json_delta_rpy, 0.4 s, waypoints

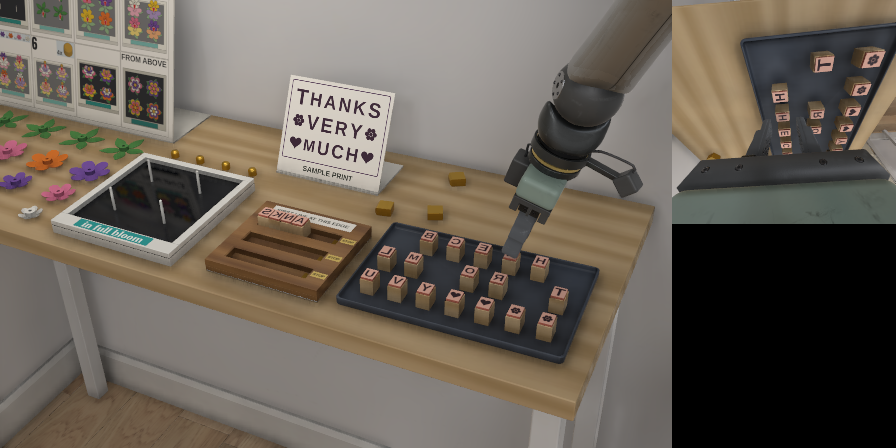R 451 -215 59, 29 0 -96, -2 100 0, 35. Base. Camera 205 720 705, 40 -74 -55, -89 -45 -4

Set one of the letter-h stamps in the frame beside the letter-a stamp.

{"arm": {"position": {"x": 0.0, "y": -1.4, "z": -27.8}}, "base": {"forward": 0.0, "left": 0.1, "turn_left": 0.0}}
